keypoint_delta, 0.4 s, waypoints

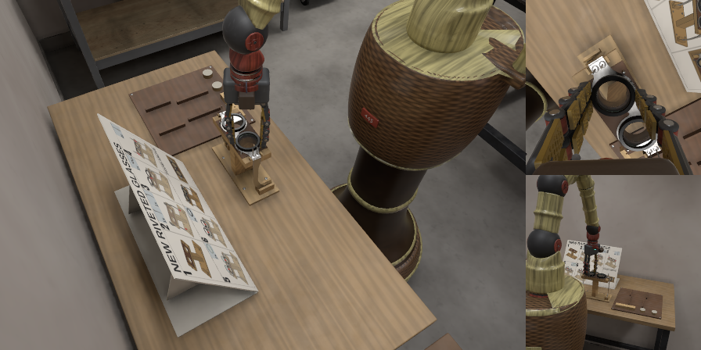R -30 692 629, -1 100 -1, -100 -1 -2, 58. Base. Camera 858, 1 80 60, 100 -1 0

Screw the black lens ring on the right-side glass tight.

R500501499508500463491500538 B500501500
